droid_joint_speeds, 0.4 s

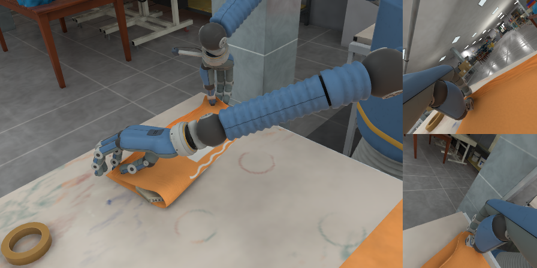R joints 117 -7 28 58 136 90 -30, 758 -160 34, 6 7 -100, -41 -91 -8, 0, tips 28 75 196, 37 93 200, 7 88 198, -22 83 193. L joints 97 11 42 39 24 -4 -81, 1093 161 28, 50 -9 -86, -77 42 -48, 10, tips 34 -87 187, 38 -108 202, 7 -138 199, -22 -139 194. Torso joints 121. Camera 1019 1027 737, -14 -81 -58, -98 21 -6

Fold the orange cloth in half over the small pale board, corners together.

[0.00, 0.00, 0.00, 0.00, 0.00, 0.00, 0.00, 1.00, 0.000, 0.000, 0.000, 0.000, 0.000, 0.000, 0.000, 0.000, 0.000, 0.000, 0.000, 0.000, -0.01, -0.01, -0.01, -0.03, 0.01, -0.01, 0.01, 1.00, 0.000, 0.000, 0.000, 0.000, 0.000, 0.000, 0.000, 0.000, 0.000, 0.000, 0.000, 0.000, 0.000]
